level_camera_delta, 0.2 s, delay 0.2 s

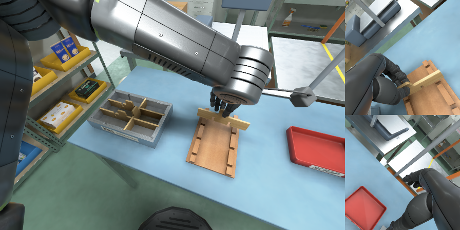R 474 146 173, 0 100 0, 14 0 99, 96, tips 15 -12 123, 21 106 124, 4 106 125, -13 107 122, -28 104 102. L 152 331 274, -1 100 1, -36 0 -93, 2, tips 15 -38 124, 21 -55 126, 3 -56 125, -13 -49 122, -28 -51 110. Base. Camera 449, -2 78 62, 100 3 0

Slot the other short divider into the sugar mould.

R500500500t500500500 L500478499500500500498t501491497i499506498m500502499r500500500l500500500 B500500500
